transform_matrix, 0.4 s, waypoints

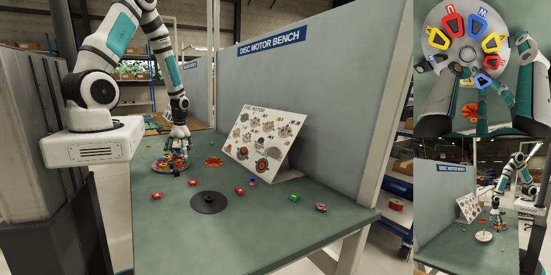R 308 287 51, -5 3 -100, 85 53 -3, 31, tips 0 -23 146, 90 -29 145, 14 19 146, -13 19 146, -89 -29 145. Base. Camera 280 -595 389, 18 94 -28, 98 -19 -1
matrix: -0.526 0.849 -0.053 0.308 0.849 0.527 0.025 0.287 0.049 -0.032 -0.998 0.051; gripper: 0.031; thumb: 0.000 -0.023 0.146; index: 0.090 -0.029 0.145; middle: 0.014 0.019 0.146; ring: -0.013 0.019 0.146; little: -0.089 -0.029 0.145
base: 0.000 0.000 0.000

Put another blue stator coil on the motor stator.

matrix: -0.521 0.853 -0.044 0.308 0.852 0.522 0.028 0.287 0.047 -0.023 -0.999 0.043; gripper: 0.016; thumb: 0.000 -0.012 0.140; index: 0.089 -0.029 0.146; middle: 0.009 0.010 0.142; ring: -0.008 0.010 0.142; little: -0.089 -0.028 0.145
